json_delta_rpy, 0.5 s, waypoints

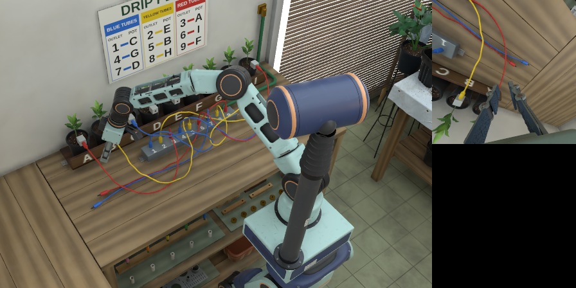R 594 391 180, 23 24 -94, -75 66 -2, 26. Base. Camera -536 780 1486, 54 -41 -73, -58 -82 4

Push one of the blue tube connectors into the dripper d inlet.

{"arm": {"position": {"x": -50.6, "y": 85.2, "z": -20.2}, "rotation": {"roll": 0.3, "pitch": 0.0, "yaw": 21.5}}, "base": {"forward": 0.2, "left": 0.0, "turn_left": 0.0}}
